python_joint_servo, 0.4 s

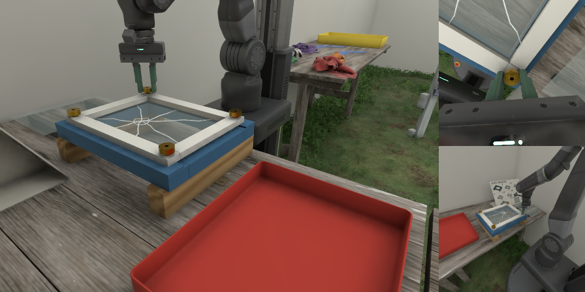R joints 7 18 108 0 54 -44, 396 -107 120, 0 0 -100, 60 -80 0, 26. Torso joints 413. Base. Camera 905 496 336, -73 -51 -46, -58 82 1
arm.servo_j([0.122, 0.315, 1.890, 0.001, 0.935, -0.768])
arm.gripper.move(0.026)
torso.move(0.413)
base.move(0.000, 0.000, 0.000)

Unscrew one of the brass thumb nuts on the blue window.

arm.servo_j([0.121, 0.316, 1.890, 0.002, 0.936, -1.736])
arm.gripper.move(0.000)
